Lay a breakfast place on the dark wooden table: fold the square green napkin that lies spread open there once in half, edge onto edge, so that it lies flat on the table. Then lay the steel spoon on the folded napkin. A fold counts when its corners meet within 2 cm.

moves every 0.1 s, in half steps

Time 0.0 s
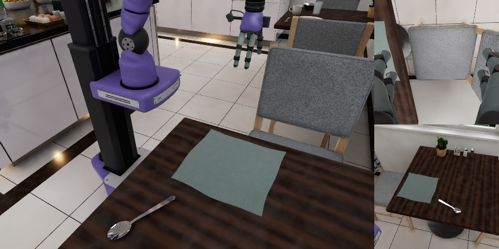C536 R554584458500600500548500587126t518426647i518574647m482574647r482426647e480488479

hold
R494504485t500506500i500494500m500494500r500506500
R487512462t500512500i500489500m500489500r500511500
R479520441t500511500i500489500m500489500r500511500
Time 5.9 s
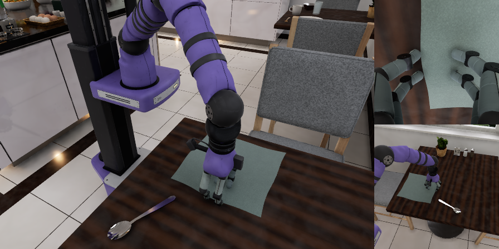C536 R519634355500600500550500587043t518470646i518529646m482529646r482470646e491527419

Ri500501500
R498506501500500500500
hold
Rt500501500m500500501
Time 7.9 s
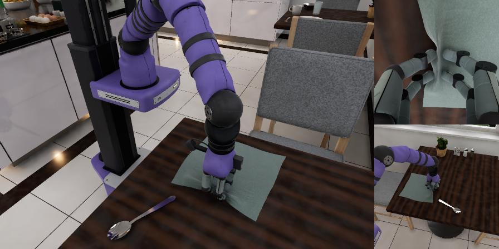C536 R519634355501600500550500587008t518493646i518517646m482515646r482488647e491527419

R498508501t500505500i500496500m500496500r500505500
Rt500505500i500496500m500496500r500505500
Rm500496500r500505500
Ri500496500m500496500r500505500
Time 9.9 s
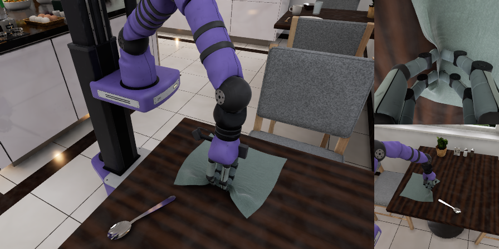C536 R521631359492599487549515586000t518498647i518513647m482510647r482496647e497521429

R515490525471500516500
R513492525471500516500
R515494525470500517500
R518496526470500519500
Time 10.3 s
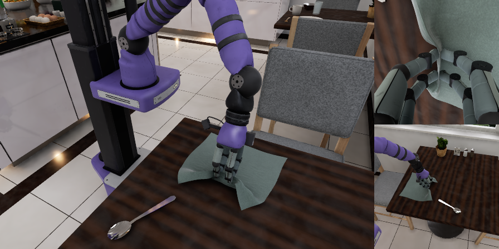C536 R524629363482593468546537581000t518498647i518513647m482510647r482496647e510519444

R519496530472500518500
R520496532471500516500
R520498534470500517500
R520500534470500519500
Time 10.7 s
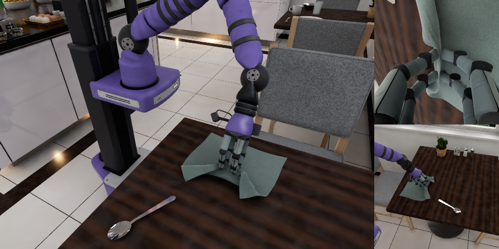C536 R528628370469578446539562568000t518498647i518513647m482510647r482497646e525526464

R522500533470500519500
R523500537471500516500e553574599
R527502542473500516500
R531502549475500513500
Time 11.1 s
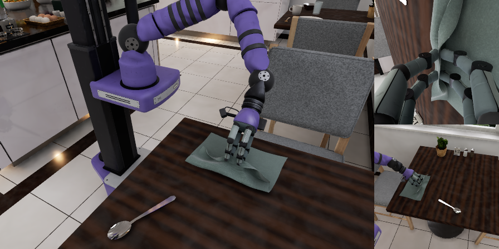C536 R532628377462563432531578555000t518498647i518513646m482510647r482497646e536541485

R534504555479500512500
R531504551486500508500
R526504540
R513502525
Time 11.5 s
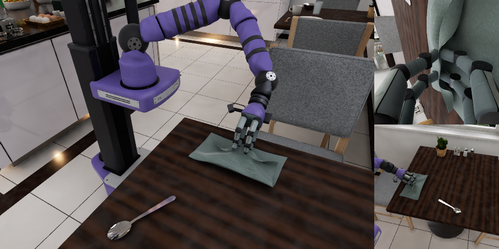C536 R540628389458550424525587543000t518498647i518513646m482510647r482497646e538549499

hold
R501500502
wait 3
R500500500
R509500510
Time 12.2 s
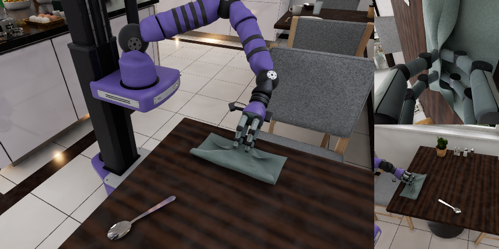C536 R541628390458550425525587544000t518498647i518513646m482510647r482497646e538549499

R516498518
R519498522501500502500
R516500520
R510500512500502500500
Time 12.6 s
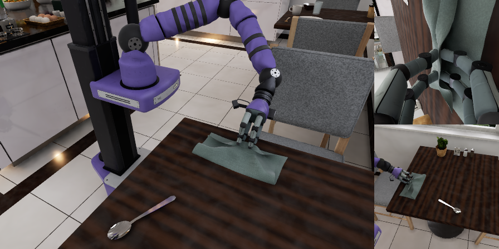C536 R544628394457550425524587544000t518498647i518513646m482510647r482497646e538549501

hold
hold
hold
hold
R501500502500498500500t500524484i500465479m500465477r500533477
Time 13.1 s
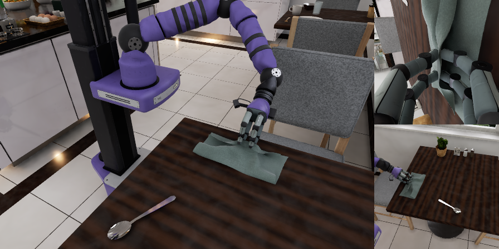C536 R544628395457550425525587544000t518498647i518513646m482510647r482497646e538549501

R501500504t500505493i500484491m500485490r500511491
R501498504503498497500t500481499i500510499m500512499r500481500
R501498502510500493500t500469500i500523501m500524500r500468501
R500498500520500488500t500470501i500527502m500528501r500466502
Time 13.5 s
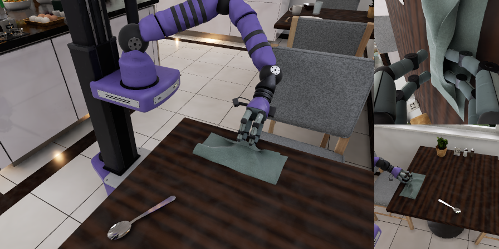C536 R545628396459554427526584547023t518480646i518520645m482519646r482483646e537546500

R499498498527500484500t500484500i500516501m500517501r500481501
R495496495530500483500m500506500r500494500
R496496493532500482500i500501500
R495496491534500482500e463434427
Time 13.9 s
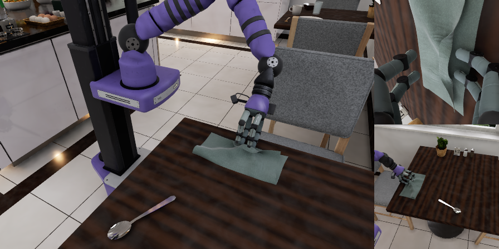C536 R545628395468576443537565566055t518464646i518535646m482535647r482465647e531530488

R493496491534500480500t500501500e458440425
R493498491532502480500e452444418
R495496491532500480500e449452415
R496496493534500480500e445460418
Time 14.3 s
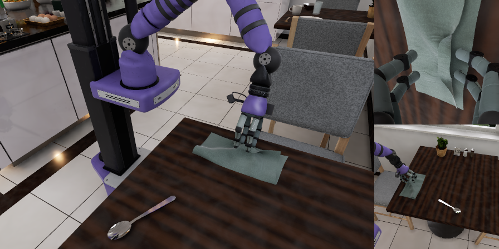C536 R544628394480591465545541580054t518465646i518535646m482535647r482465647e521518470

R496496493534500480500
R495494491534500482500
R493492491532500482500
R493490491532500480500
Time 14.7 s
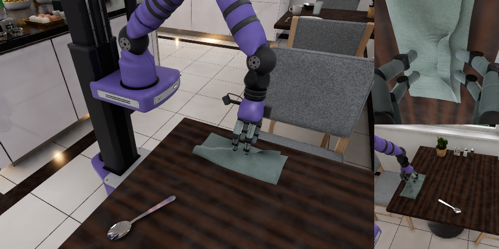C536 R543627393493599489549513586054t518465646i518535646m482535647r482465647e509513453

R496490493529500484500
R498494494518500491500
hold
hold
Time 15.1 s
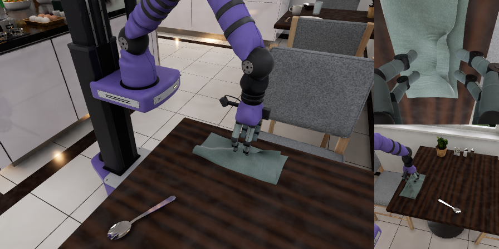C536 R543626392500600500549500587054t518465646i518535646m482535647r482465647e503513445

hold
R494500487499514498500t500498500i500502500m500502500r500498500
R491500477499534498500
R493500483500564500500m500501500
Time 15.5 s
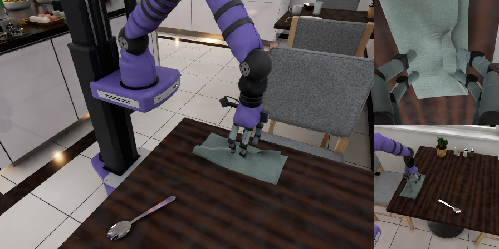C536 R542626389501600500559500580056t518464646i518536646m482537647r482464647e504513444

R499500496500592500500
R502500499500604500500e530508527
R500498500500604500500
R500498500500604500500
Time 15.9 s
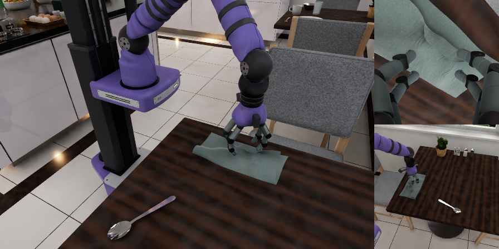C536 R542626389501600500600499508057t518464646i518537646m482537647r482463647e509515448

R498502501500600500500
R498512494500576500500
R497520488500550500500
R497526488500532500500
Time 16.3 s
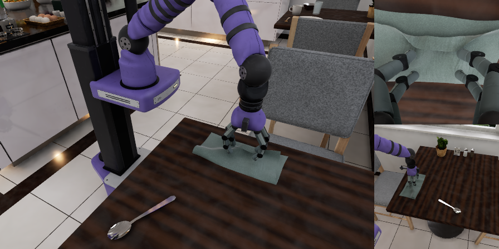C536 R542629387500600500590500457057t518464646i518537646m482537647r482463647e514518450

R498526494500522500500e516522498
R499522496500512500500
R499514498
R500510500
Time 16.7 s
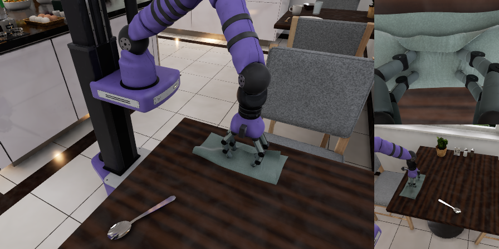C536 R541633386500600500587500450057t518464646i518537646m482537647r482463647e516522449

R501506502
hold
hold
R500502500t500497500i500503500m500503500r500497500
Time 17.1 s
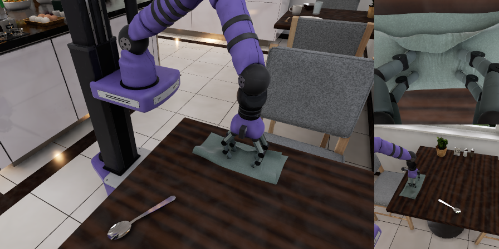C536 R542634387500600500587500450057t518463646i518537646m482537647r482463647e516522449

Rt500491500i500508500m500509500r500491500
Rt500486500i500513500m500517499r500483499
Rt500484500i500517500m500524499r500476499
Rt500484500i500519500m500529497r500471498
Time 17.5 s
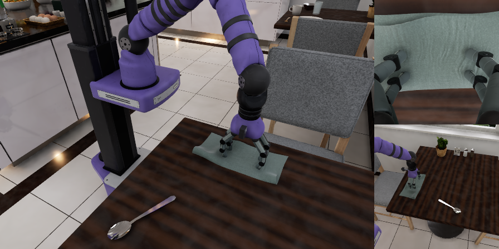C536 R542634387500600500587500450088t518447647i518551647m482557646r482444646e516523449

Rt500483500i500523499m500527496r500471496
Rt500482500i500527497m500515499r500479497
Rt500491501i500520497m500504502r500494501
Rt500494500i500505500r500504503
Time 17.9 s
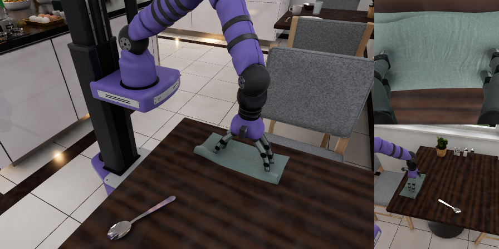C536 R542634387500600500587500450126t518428647i518581644m482577645r482420644e516523449

Rt500495499i500495502m500497502
Rt500496498
Rt500499499r500502501
Rt500501500
Rt500502501
Rr500501500
hold
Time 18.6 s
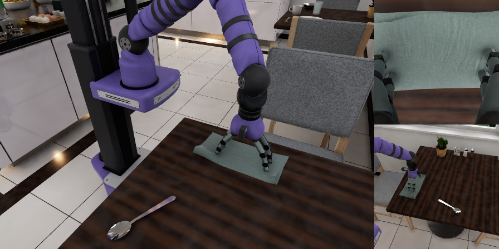C536 R542634387500600500587500450126t518426647i518574646m482575646r482426647e516523449

hold
R500492500
R500484500
R500472500
R500460500
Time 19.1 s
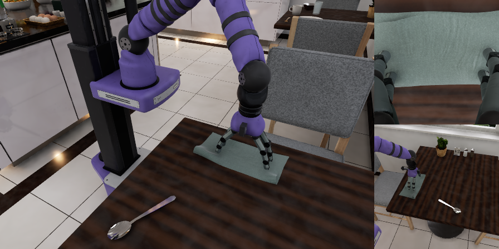C536 R542631387500600500587500450126t518426647i518574646m482574646r482426647e515521450

R500450500
R500448500
R500458500501500502500
R500470500
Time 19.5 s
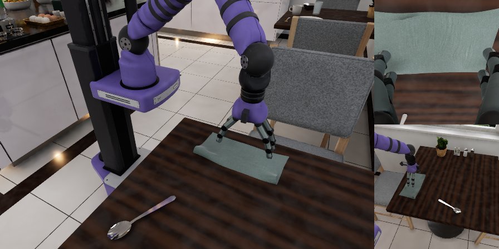C536 R542620387500600500587500450126t518426647i518574646m482574646r482426647e512516453

R500486500
hold
hold
hold
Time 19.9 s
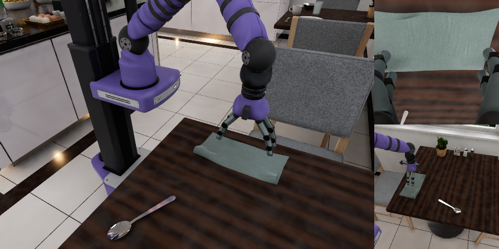C536 R542619387500600500587500450126t518426647i518574646m482574646r482426647e512515453

R492500502500484500500t500503500i500497500m500497500r500503500
R484502502500470500500t500508500i500491500m500491500r500509500
R480502504499466498500t500512500i500488500m500488500r500512500
R482504503500466500500t500510500i500489500m500489500r500511500
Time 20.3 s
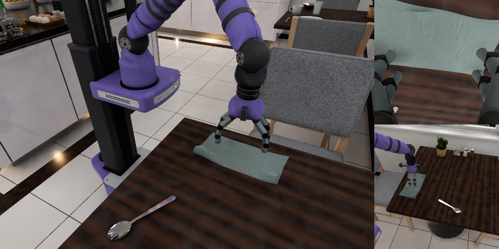C536 R539619387500600500594500467115t518435647i518565647m482565647r482435647e509513452

R482504503500466500500t500507500i500489500m500489500r500511500e491492498
R482504503500466500500t500505500i500489500m500489500r500511500
R481502505500466500500t500505500i500489500m500489500r500511500
R480502504500464500500t500506500i500489500m500489500r500511500
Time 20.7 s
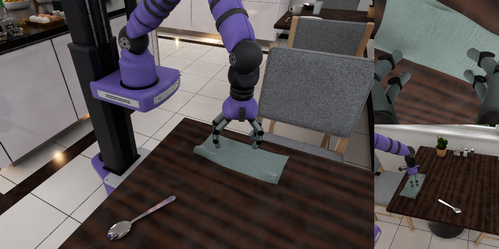C536 R534620388500600500600500497089t518444647i518550647m482550647r482451647e506511451

R480504504500466500500t500507500i500489500m500489500r500511500
R482504503500466500500t500508500i500488500m500489500r500511500
R482502503500466500500t500509500i500488500m500488500r500512500
R482502503500466500500t500509500i500489500m500488500r500511500
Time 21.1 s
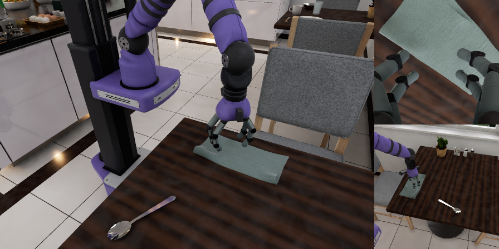C536 R530621389500600500597500523065t518455647i518536647m482536647r482464647e502509449

R482504503500466500500t500509500i500495500m500495500r500505500
R480504504500466500500t500510500i500496500m500496500r500504500
R480502504500466500500i500499500m500499500r500501500
R482502503500466500500t500506498i500487497m500487497r500513497
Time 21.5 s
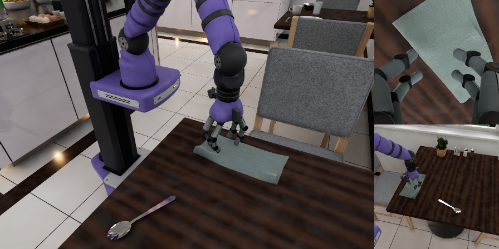C536 R526622389500600500587500548049t518466647i518531647m482531647r482469647e498507448

R482504503500466500500t500502500i500498500m500499500r500501500
R482504503502466499500t500504499i500497499m500497499r500503499
R482502503500466500500t500502501i500505501m500505501r500495501
R482502503500466500500t500502500
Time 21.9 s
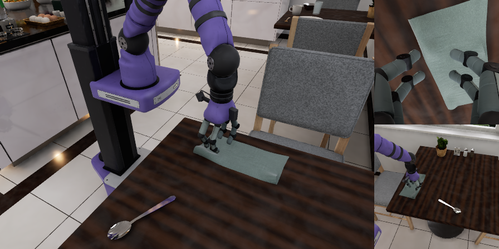C536 R523623390501600500574500568041t518470646i518527646m482527646r482473646e494505446

R483504505500466500500e489496497
R482506503500468500500e491496496
R482510503500474500500
R480514504500484500500
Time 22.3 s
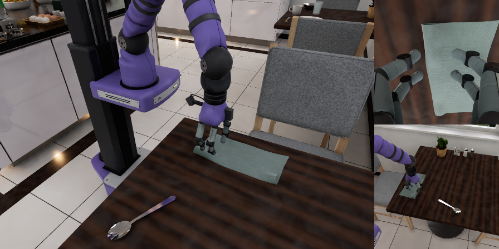C536 R518625391501600500554499584044t518470646i518530647m482530647r482470647e492504444

R482522503500492500500
R482526503
R488518501
R496506501
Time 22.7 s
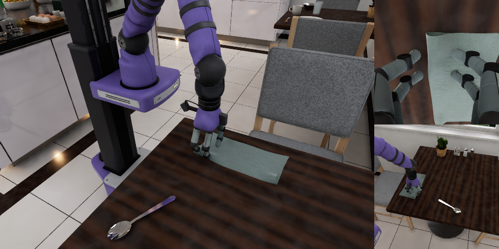C536 R515629391501600500552499585044t518470646i518530647m482530647r482470647e491505442

hold
hold
R504504505
R507510510
R508512512
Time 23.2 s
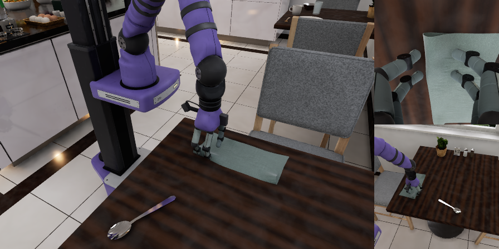C536 R516630392500600500553500585044t518470646i518530647m482530647r482470647e492506442

R508512514
R508510514
R508510512
R505510511
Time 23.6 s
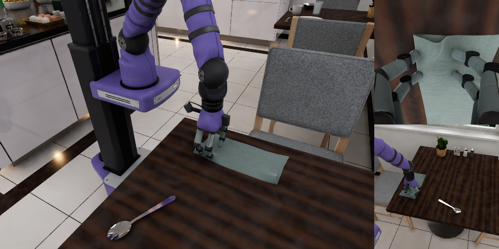C536 R518633395500600500553500585044t518470646i518530647m482530647r482470647e493506443

R505508509
R504506505
R503504503
hold
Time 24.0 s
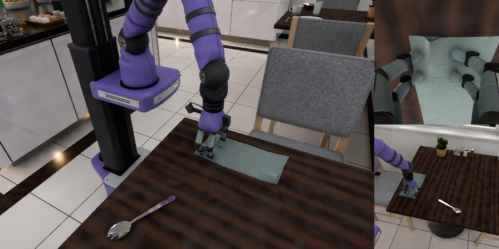C536 R518634396500600500553499585043t518470646i518529646m482530647r482470647e494507443

hold
hold
R501502504t500494500i500508500m500507500r500494500
R504502507t500491500i500513500m500511500r500489500
R507502509i500514500m500512500r500489500
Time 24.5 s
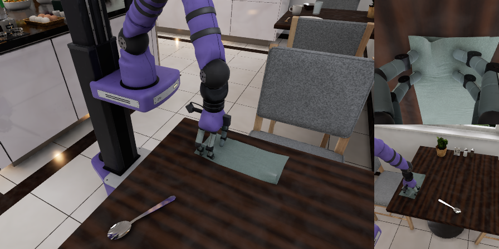C536 R519634397501600500553499585053t518465646i518534646m482535647r482466646e494507443

R504502507i500511500m500510500r500490500
R504502505i500508501
hold
R501502504
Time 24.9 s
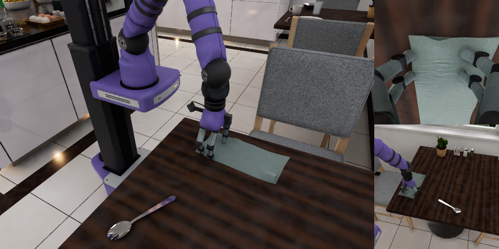C536 R520634398501600500553499585066t518461646i518543646m482543647r482457646e495506444

Ri500502500m500501500r500502500
Ri500501500m500496500r500504500
R500502500i500500501r500504500
Ri500499501m500496500r500503500
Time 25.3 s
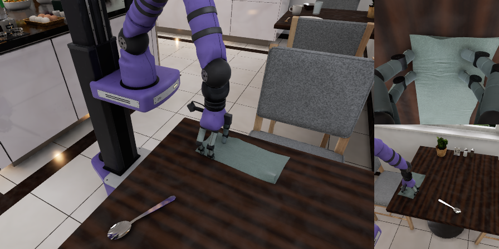C536 R520634398501600501553499585066t518461646i518543646m482542647r482459646e494506444

R500496500i500498501m500496500
R500488500500502500500m500498500
R500474500i500497500
R499460498
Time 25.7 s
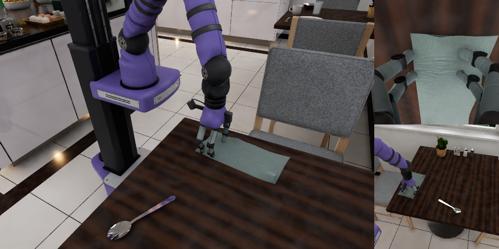C536 R520631399501600501553499585064t518461646i518541647m482539647r482461646e493505445

R498450501
R500448500
R500458500
R500470500
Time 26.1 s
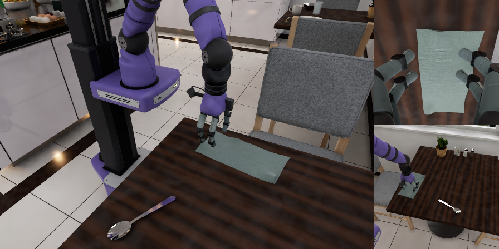C536 R520621398501600501553499585062t518461646i518540647m482539647r482461646e489500450

R500484500
hold
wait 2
Rt500498501i500501500m500502501r500499501
Rt500489502i500509501m500510502r500490502
